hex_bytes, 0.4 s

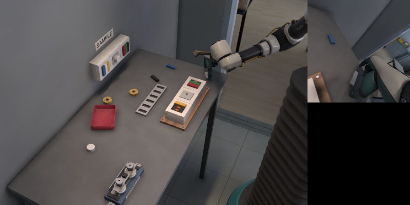R 259 1010 1302, 0 100 0, -7 0 100, 53, tips 15 0 124, 15 94 126, 7 43 74, -10 40 66, -21 39 60. Base. Camera 1042, 0 68 73, 100 0 0

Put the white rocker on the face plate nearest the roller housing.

7F38038CE80B80380FC0F801884802801774801800800800800800800800800800800800800
